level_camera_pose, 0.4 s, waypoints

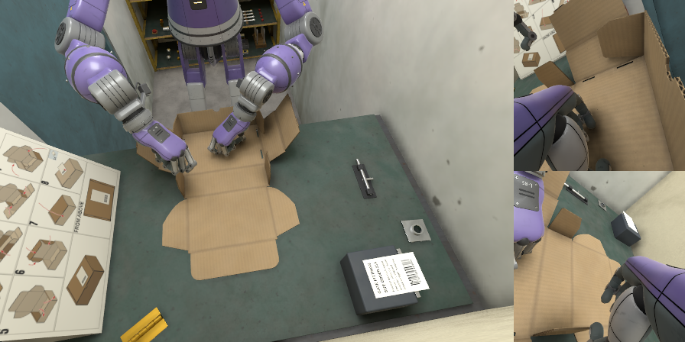R -219 583 372, -9 98 -19, 92 1 -39, 17, tips 17 24 106, 17 70 107, 6 43 74, -10 40 66. L -106 695 515, 2 100 0, 83 -1 56, 28, tips 16 -17 106, 16 -76 107, 6 -43 74, -10 -41 66. Base. Camera 1557, -2 85 53, 100 3 0
R445646343491598481592501461017t500500500i500500500m500500500r500500500 L474674379502600500583499556028t500500500i500500500m500500500r500500500 B500500500

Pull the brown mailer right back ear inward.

R444655339490597477598506484018 L474677379502600501583498556028t500499500i499498504r500500499
